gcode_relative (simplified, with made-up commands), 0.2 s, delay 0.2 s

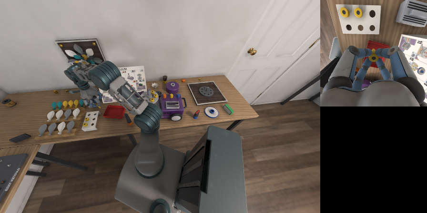R 593 -215 162, 1 0 -100, -23 -97 0, 21, tips 0 -19 157, 20 0 158, 0 21 157, -21 0 157. Base. Head -69 52. Camera -33 93 778, 22 -57 -79, -93 -36 0

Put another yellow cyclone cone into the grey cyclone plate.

G91 G1 X-40.1 Y-26.2 Z21.8 A0.1 B0.1 C2.1 S6.6
